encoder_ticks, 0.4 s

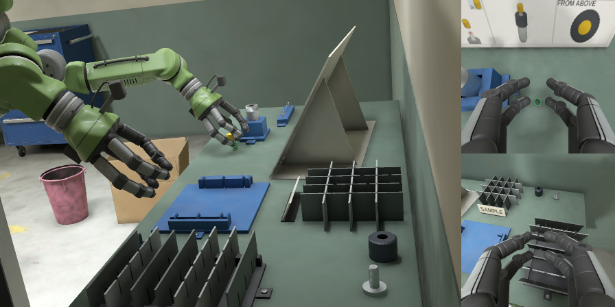R joints 23 -24 67 66 51 -86 79, 597 -303 171, 69 16 -71, 23 -97 0, 17, tips 18 -16 146, 18 17 146, -18 17 146, -18 -17 146. L joints 22 -31 62 59 41 -64 71, 559 305 42, 66 -8 -74, -11 -99 1, 26, tips 18 21 147, 18 -21 147, -18 -21 147, -18 21 147. Torso joints 788. Base. Camera 947 -1048 469, -28 91 -32, 96 25 -12
2311,1776,2810,2803,2629,1070,2947,17,18,-16,146,18,17,146,-18,17,146,-18,-17,146,2301,1695,2757,2718,2512,1322,2856,26,18,21,147,18,-21,147,-18,-21,147,-18,21,147,788,0,0,2048

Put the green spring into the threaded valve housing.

2311,1776,2810,2803,2629,1070,2947,17,18,-17,146,18,17,146,-18,17,146,-18,-17,146,2299,1701,2742,2711,2504,1343,2844,26,18,20,147,18,-21,147,-18,-21,147,-18,20,147,788,0,0,2048
